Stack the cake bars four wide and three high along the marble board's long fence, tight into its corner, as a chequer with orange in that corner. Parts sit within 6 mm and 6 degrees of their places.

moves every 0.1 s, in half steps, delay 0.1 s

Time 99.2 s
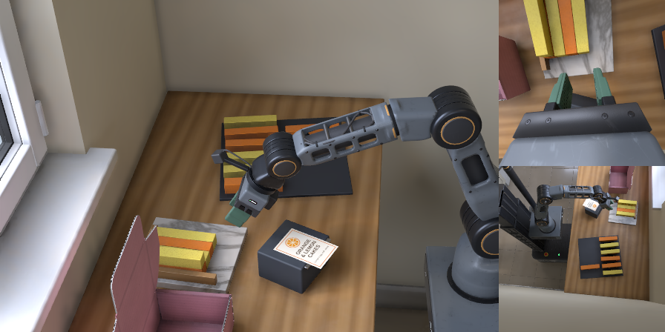C538 R477788588449585510519500598038e586731584

R558492591500494493500
R556500593500494493500
R552506593500494493500
R553512595500494493500
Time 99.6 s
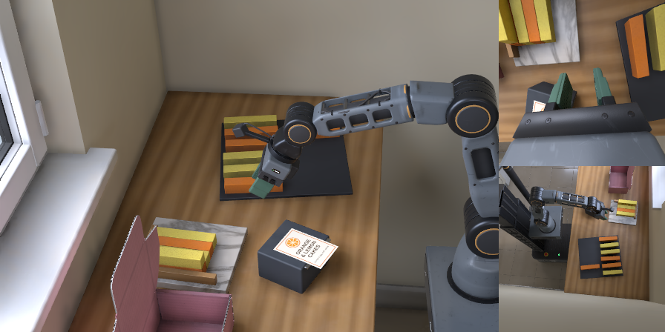C538 R489787609452588507514500599038e595728588

R553514595500494493500
R552516593499494496500
R552516593499494496500
R554516594501494494500
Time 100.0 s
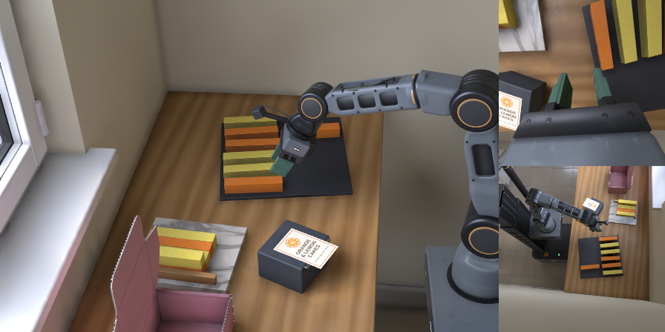C538 R501791629455589504509500600038e598728591

R555516591501494494500
R555516591501494497500
R553516592501496497500
R555516591501496497500
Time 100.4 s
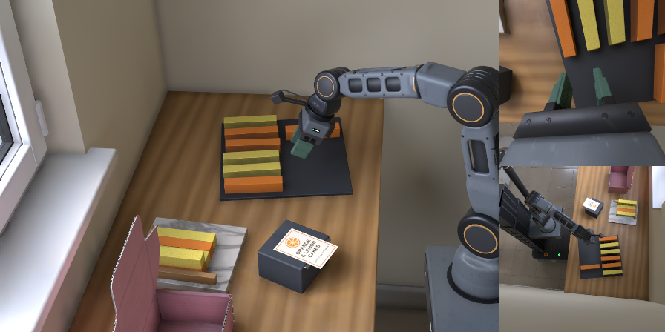C538 R514794649457590502504500600038e598729595

R555518591501494497500
R553518592501494497500
R552518590500496500500
R553518592501496502500
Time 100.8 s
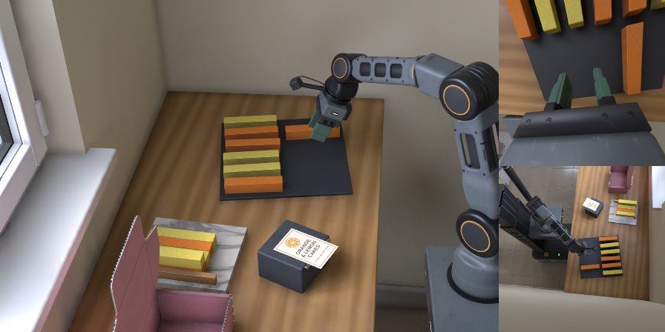C538 R526798670458591500500500600038e596731604

R550518592501496502500
R547520587
R536520570500500500500
R524518549
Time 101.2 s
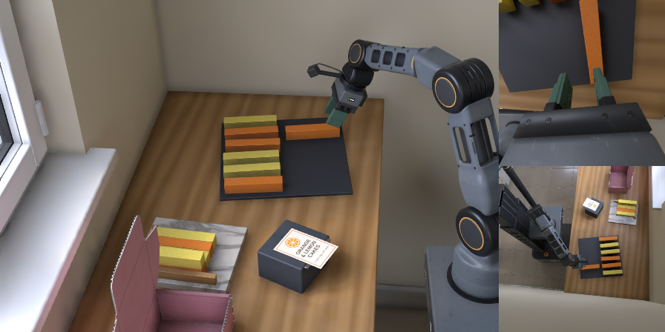C538 R536802688457590499498501600038e595735616

R511510527
hold
hold
hold
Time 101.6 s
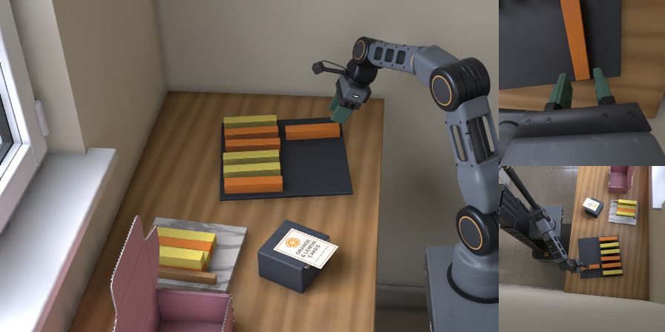C538 R538803691457590499498500600038e595736618

R495514496
R489528495500498500500
R486538497
R486540500500500500497
